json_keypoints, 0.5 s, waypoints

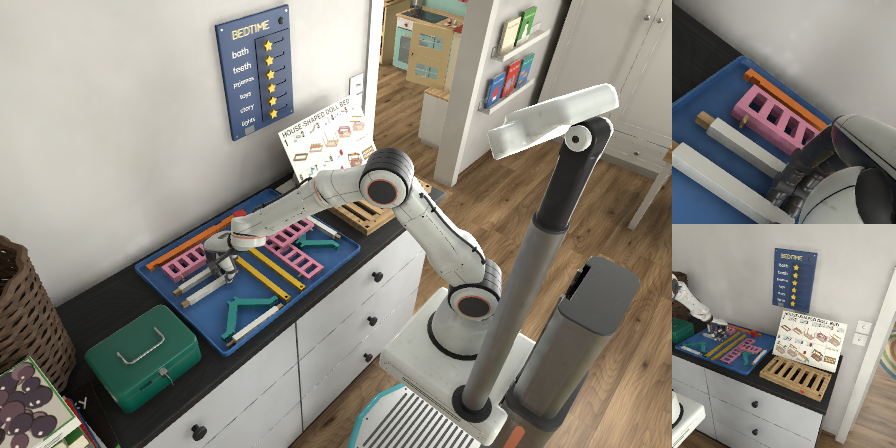R 710 266 27, 0 0 -100, 100 -5 0, 12, tips 22 50 176, 33 83 178, 9 83 178, -14 58 85, -30 57 77. Base. Camera -155 760 1086, 49 -57 -67, -75 -66 2
{"arm": {"points": [709.3, 266.6, 147.3, 693.6, 267.0, 27.3, 725.4, 265.5, 27.4], "thumb": [21.7, 50.1, 175.7], "index": [33.1, 83.2, 178.1], "middle": [9.0, 83.3, 177.7], "ring": [-13.8, 57.5, 85.3], "little": [-30.1, 57.1, 76.7]}, "base": [0.0, 0.0, 0.000]}

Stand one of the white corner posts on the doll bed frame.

{"arm": {"points": [709.1, 266.4, 172.2, 699.3, 266.5, 52.1, 719.3, 265.6, 52.2], "thumb": [24.7, 78.2, 164.7], "index": [30.9, 68.8, 172.4], "middle": [8.4, 69.7, 171.0], "ring": [-14.8, 60.1, 80.2], "little": [-30.5, 58.6, 72.5]}, "base": [0.1, 0.0, 0.000]}
